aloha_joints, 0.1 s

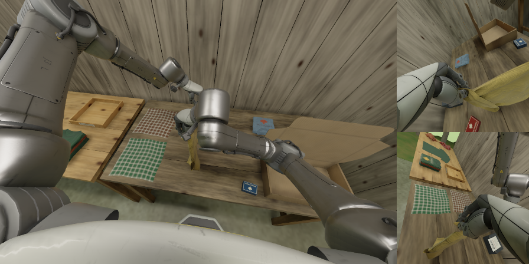R joints 51 13 -55 134 35 -104 47, 433 106 315, 0 -1 -100, 63 78 0, 0, tips 19 53 130, 27 62 136, 5 58 134, -12 54 132. L joints 103 44 -137 84 13 27 81, 689 105 248, 0 0 -100, -26 97 0, 0, tips 19 -54 130, 29 -60 135, 7 -57 134, -11 -54 131. Torso joints 842. Base. Head 9 52. Camera 132 12 734, 61 9 -79, 15 -99 0
[1.790, 0.770, -2.385, 1.458, 0.227, 0.466, 1.419, 0.00, 0.019, -0.054, 0.130, 0.029, -0.060, 0.135, 0.007, -0.057, 0.134, -0.011, -0.054, 0.131, 0.893, 0.230, -0.965, 2.346, 0.618, -1.821, 0.825, 0.00, 0.019, 0.053, 0.130, 0.027, 0.062, 0.136, 0.005, 0.058, 0.134, -0.012, 0.054, 0.132, 0.842, 0.000, 0.000, 0.000, 0.150, 0.900]

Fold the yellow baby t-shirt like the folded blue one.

[1.797, 0.822, -2.368, 1.442, 0.137, 0.522, 1.475, 0.00, 0.022, -0.080, 0.114, 0.021, -0.039, 0.125, 0.006, -0.048, 0.129, -0.012, -0.055, 0.131, 0.978, 0.226, -0.964, 2.313, 0.697, -1.774, 0.845, 0.00, 0.022, 0.079, 0.114, 0.021, 0.038, 0.125, 0.006, 0.049, 0.129, -0.012, 0.054, 0.132, 0.842, 0.000, 0.000, 0.000, 0.150, 0.900]
